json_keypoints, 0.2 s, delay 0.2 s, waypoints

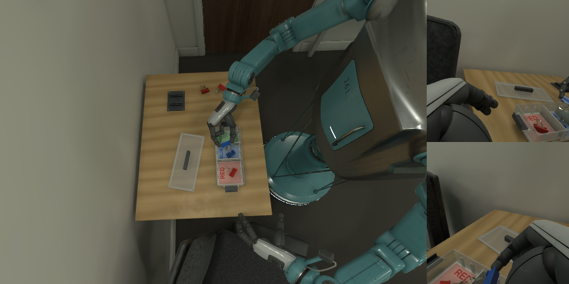R 474 46 74, -22 69 -69, 95 30 1, 17, tips 16 24 124, 15 67 126, 7 44 68. L 378 289 92, 1 -82 -57, -100 -1 0, 96, tips 15 12 123, 21 -106 124, 4 -106 125. Base. Camera 508 278 737, 1 -33 -94, -100 2 -1
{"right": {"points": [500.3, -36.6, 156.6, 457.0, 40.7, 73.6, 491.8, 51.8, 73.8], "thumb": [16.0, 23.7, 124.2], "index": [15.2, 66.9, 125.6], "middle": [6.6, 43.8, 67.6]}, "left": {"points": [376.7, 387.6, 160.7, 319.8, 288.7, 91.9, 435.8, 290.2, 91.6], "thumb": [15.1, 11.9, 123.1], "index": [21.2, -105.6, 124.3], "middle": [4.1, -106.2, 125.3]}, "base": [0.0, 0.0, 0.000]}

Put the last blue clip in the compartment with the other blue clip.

{"right": {"points": [486.8, -28.0, 150.8, 449.8, 51.0, 67.7, 471.3, 57.9, 67.7], "thumb": [15.8, 27.8, 124.0], "index": [16.1, 62.2, 123.8], "middle": [6.6, 43.9, 67.9]}, "left": {"points": [378.0, 387.5, 160.8, 321.1, 288.5, 92.0, 437.1, 290.0, 91.7]}, "base": [-0.2, 0.2, 0.000]}
